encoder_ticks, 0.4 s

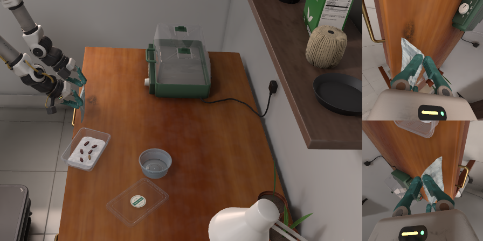R joints -78 41 -47 121 -14 -10 -28, 479 50 96, 70 13 -71, -71 1 -70, 1. L joints 7 22 4 135 -15 -22 -79, 482 178 97, 70 -8 -71, 71 -1 70, 1. Torso joints 572. Camera 642 -1236 1141, 12 75 -65, 99 -8 9
1162,2514,1514,3421,1884,1930,1727,1,2128,2296,2095,3589,1873,1795,1145,1,572

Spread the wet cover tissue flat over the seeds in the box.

1285,2382,1582,3396,1798,2041,1691,0,2184,2242,2202,3505,1781,1973,1244,0,572
